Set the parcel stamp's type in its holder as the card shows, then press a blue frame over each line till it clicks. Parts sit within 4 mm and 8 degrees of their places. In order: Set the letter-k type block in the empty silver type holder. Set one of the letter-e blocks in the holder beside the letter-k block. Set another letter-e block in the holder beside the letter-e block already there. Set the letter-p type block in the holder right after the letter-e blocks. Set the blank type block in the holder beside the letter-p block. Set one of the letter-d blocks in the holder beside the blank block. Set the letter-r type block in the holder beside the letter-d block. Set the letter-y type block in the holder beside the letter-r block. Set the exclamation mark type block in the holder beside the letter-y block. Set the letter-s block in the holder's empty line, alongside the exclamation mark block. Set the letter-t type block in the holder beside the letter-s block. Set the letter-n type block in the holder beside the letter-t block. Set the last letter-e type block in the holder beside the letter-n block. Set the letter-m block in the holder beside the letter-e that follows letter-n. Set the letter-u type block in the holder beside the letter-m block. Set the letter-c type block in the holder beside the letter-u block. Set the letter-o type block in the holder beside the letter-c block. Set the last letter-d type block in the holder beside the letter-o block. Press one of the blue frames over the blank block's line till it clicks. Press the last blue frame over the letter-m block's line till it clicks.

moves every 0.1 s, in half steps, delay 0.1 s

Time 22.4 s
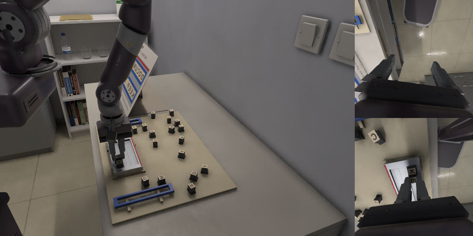C531 R457629403500600500406500465017e478505406 L363591467500600501400500491094e345473436

R498508500
R498508498
R498508498
R498508500
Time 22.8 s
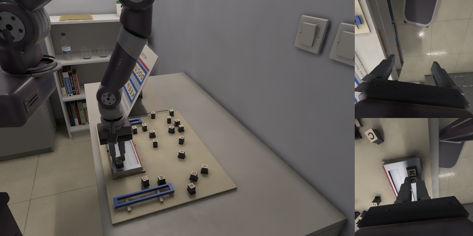C531 R457631403500600500406500465017e478508406 L363591467500600501400500491094e345473436

R498498500
hold
hold
hold
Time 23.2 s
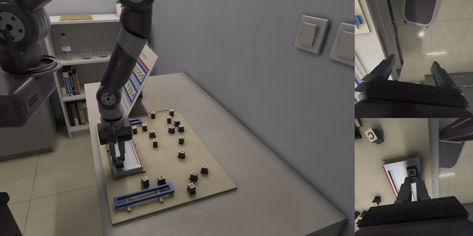C531 R457631403500600500406500465017e478508406 L363591467500600501400500491094e345473436

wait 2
R501498494
R501498490
R501498492
hold
